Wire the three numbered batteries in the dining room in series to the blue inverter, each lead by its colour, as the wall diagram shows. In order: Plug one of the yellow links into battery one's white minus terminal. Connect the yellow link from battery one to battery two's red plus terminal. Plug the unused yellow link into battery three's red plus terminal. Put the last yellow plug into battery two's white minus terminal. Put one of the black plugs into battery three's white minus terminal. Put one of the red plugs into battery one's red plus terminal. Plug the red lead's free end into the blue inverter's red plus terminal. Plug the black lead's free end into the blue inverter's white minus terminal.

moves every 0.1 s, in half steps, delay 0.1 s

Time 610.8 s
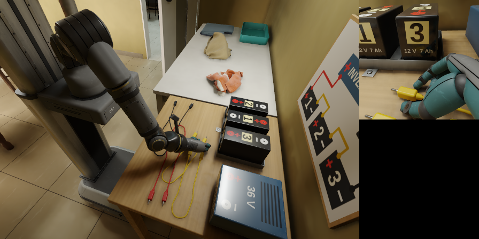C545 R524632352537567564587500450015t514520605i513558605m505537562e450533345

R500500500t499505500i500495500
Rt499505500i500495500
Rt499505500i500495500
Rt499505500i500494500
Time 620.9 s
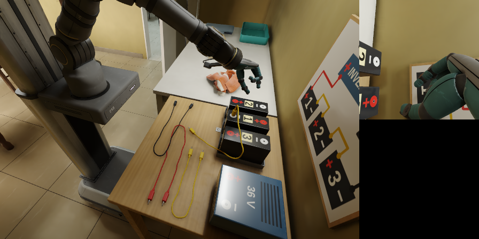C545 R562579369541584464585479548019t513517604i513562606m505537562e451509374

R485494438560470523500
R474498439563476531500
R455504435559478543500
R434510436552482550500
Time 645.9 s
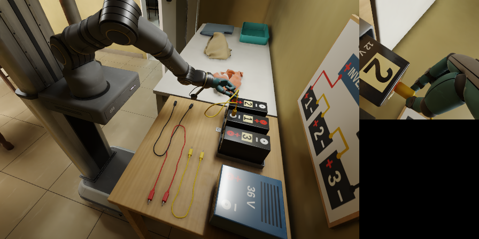C545 R557603392573530439564500577002t511529604i515548606m506538553e464530365

hold
hold
Rt500523490i503477489
hold
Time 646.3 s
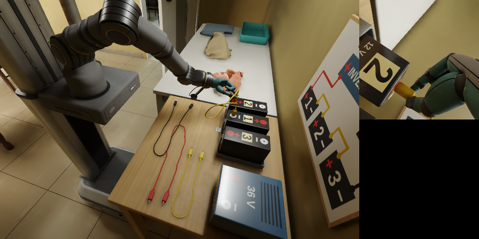C545 R557603392573530439564500577002t511529604i515548606m506538553e464530365

hold
hold
hold
hold
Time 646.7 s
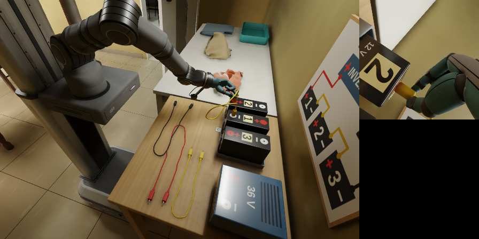C545 R557603392573530439564501577001t510529604i514548606m506538553e464530365

hold
Rt499523490
hold
hold
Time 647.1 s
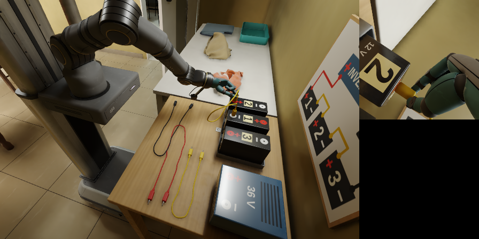C545 R557603392573530439564501577001t510529604i514548606m506538553e464530365

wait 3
Rt500518493i503482492
R497494501t500506498i501494498
Rt500499500i499500500
R494494503t501497500i498502500
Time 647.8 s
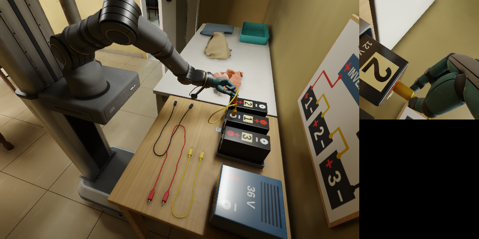C545 R557603392573530439564500577000t508530603i515548606m506538553e464530365

R485492510502500501500t501497500i499503500
R475486516505502503500t500497500i499503500
R456476520513506505500t501494501i499507500m500500501
R440468516526510507500t502489501i499511500m500501503e465458488
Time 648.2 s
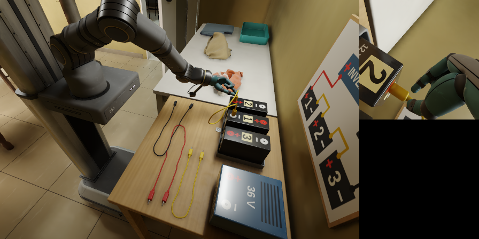C545 R555601394573531439565500576005t509527604i513551606m506538553e464528365

R437470487542514511500t503491501m500500504e450456467
R444478452555518516500t503494500m500499506e436462446
R455488422565522519500m500499505e427470432
R460496409568524520500m500499504e420480428
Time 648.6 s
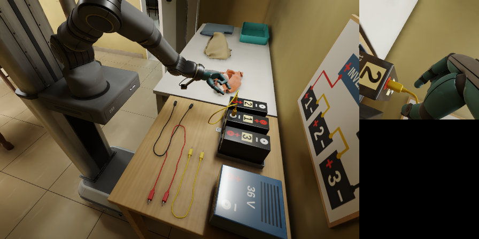C545 R544597390564553444572485567019t512517604i512561606m506537559e454520359

R463500403569524519500m500499503e417490426
R464502402569524519500e414500427
R465504400569524519500e413508429
R464506397568524520500e413518433
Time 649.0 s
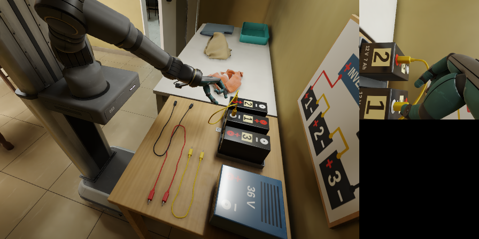C545 R539598377552575459581471551019t512517604i512562606m506536561e444519350

R464512397568524520500m500500501
R464516397569524519500
R464522397569524519500
R463526394569524519500
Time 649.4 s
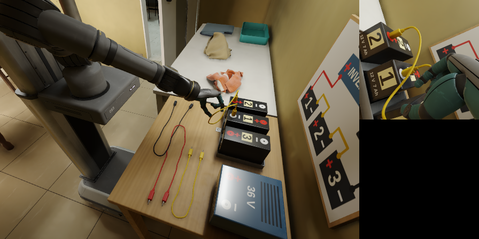C545 R532601361539591486590465526019t512517604i512562606m506536562e430523340

R461530393569522519500
R461534393569522519500
R460540395569524519500
R460544395568524520500
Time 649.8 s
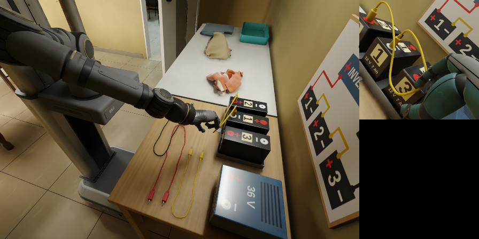C545 R525607343529593522596471498019t512517604i513562606m506536562e420530333

R460548395568524520500
R461550398568524520500
R466560414569524519500
R473568436565522519500
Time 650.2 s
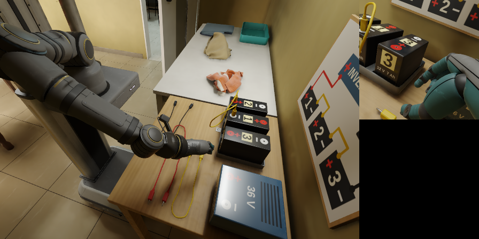C545 R519613329525583549596484478019t512517604i513562606m506536562e420535331

R486568470552518514500
R498558499536512510500
R505538512
R503520511
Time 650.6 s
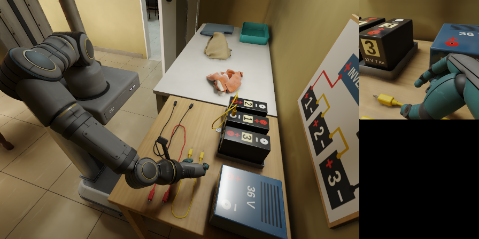C545 R516623325525568569594499467019t512517604i513562606m506536562e423546328

hold
hold
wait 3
R502498501
hold
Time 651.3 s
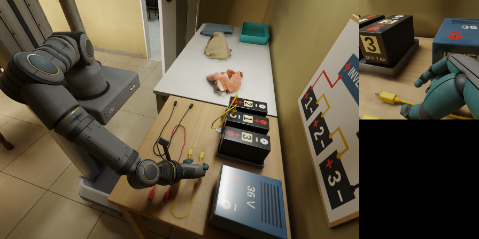C545 R517625326525567570594500466019t512517604i513562606m506536562e424548328

hold
R510514524502498501500t500504500i500493499
R520528544
R525536556502496501500t500504501i500494500
R522530552t500504500i500496500
